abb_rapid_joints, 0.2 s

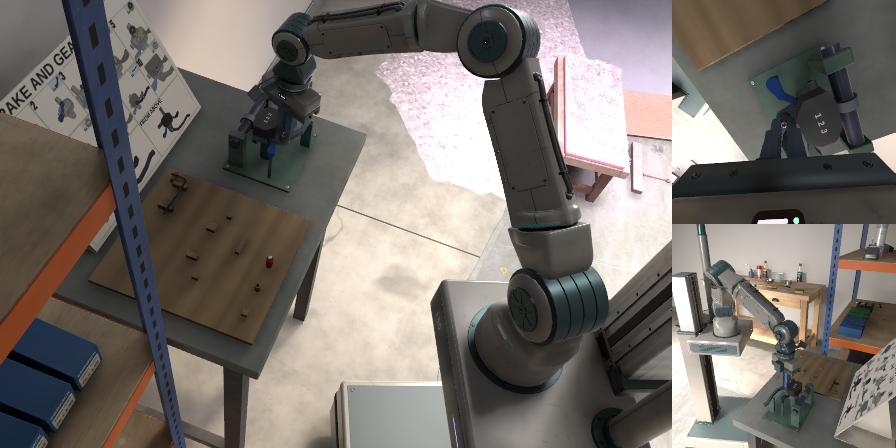R joints 73 49 38 83 -33 58 104, 447 -453 954, 1 -1 -100, 75 -66 1, 7. Torso joints 555. Base. Camera 512 424 1861, -14 -58 -80, -99 4 14
MoveAbsJ [72.9,49.2,37.9,83.1,-32.8,58.2,103.8], vmax, fine, tool0;
g_MoveTo 6.8;
Set_torso [554.7];
Set_base [0.0,0.0,0.0];

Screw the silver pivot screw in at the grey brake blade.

MoveAbsJ [69.0,47.0,30.9,83.2,-26.7,56.9,130.4], vmax, fine, tool0;
g_MoveTo 0.0;
Set_torso [555.8];
Set_base [0.1,0.0,0.0];
